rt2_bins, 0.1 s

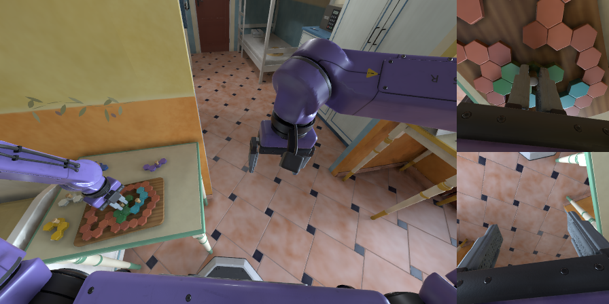R 346 -93 313, 0 0 -100, 0 100 0, 94. L 332 431 41, 0 0 -100, 95 -33 0, 15. Base. Camera 127 4 617, 65 4 -76, 6 -100 0

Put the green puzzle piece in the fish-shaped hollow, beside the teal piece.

0 128 128 128 128 128 128 0 128 128 133 128 128 128 174 128 128 128
